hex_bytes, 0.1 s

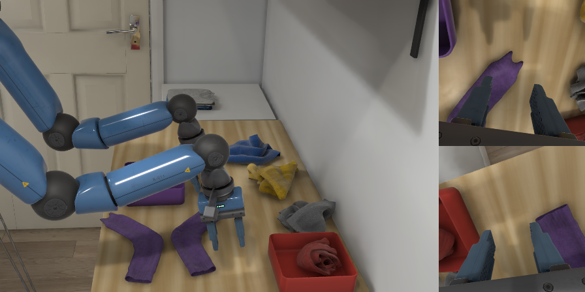R 45 711 1008, 20 98 0, -98 20 0, 48. L -4 719 1278, 32 95 0, 95 -32 -5, 51. Base. Camera 1590, 1 43 90, 100 -3 0

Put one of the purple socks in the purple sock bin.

7BE8578677A97FD81B7D47D983A87F8B47F880A7EF800800800
